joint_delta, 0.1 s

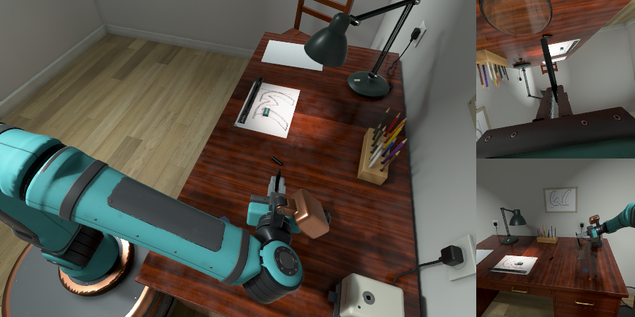R joints 45 6 111 73 87 -117, 633 -278 203, 62 74 -28, -77 64 0, 10. Camera 399 -502 726, 29 52 -81, 87 -50 0

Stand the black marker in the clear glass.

R515524484498514492490
